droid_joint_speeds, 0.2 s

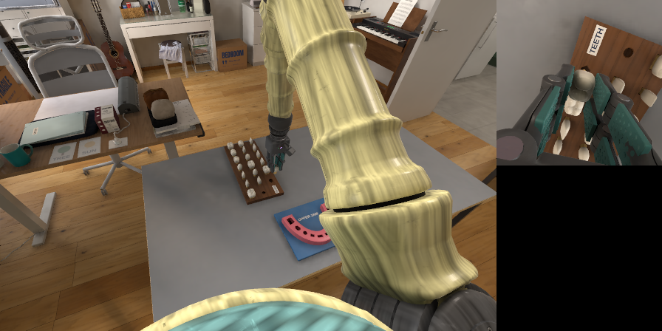R joints 125 11 -21 104 28 -24 -38, 671 -487 116, 0 0 -100, 16 99 0, 23. Torso joints 739. Base. Head -30 45. Camera 122 -40 810, 61 -35 -71, -50 -87 0

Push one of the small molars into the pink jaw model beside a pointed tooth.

[0.30, 0.21, -0.16, 0.32, -0.20, 0.10, -0.40, 1.00, 0.002, 0.000, 0.000, 0.00, 0.00, 0.00]
